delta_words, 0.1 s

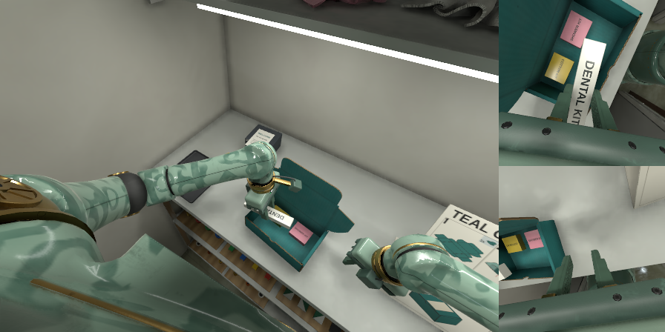R 258 575 162, -9 96 25, 71 24 -67, 30. L 54 579 319, 17 98 -8, -49 2 -87, 29. Base. Camera 1551, 0 76 65, 100 0 0

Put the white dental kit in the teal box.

R right 0 L right 32 down 16 near 23 tipnear 1 cw 10 tipleft 1 close 2 B500500500
